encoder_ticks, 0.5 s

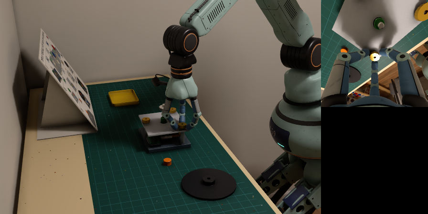R joints -24 23 89 -6 59 -165, 467 210 76, 0 -1 -100, -98 -21 1, 29, tips 0 -22 146, 20 10 147, -19 12 146. Torso joints 187. Base. Camera 779 1306 621, -20 -90 -40, -97 23 -3
1771,2310,3059,1984,2719,168,29,0,-22,146,20,10,147,-19,12,146,187,0,0,2048

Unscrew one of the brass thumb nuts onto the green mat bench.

1772,2310,3056,1989,2723,518,30,0,-23,147,20,11,147,-19,12,146,187,0,0,2048
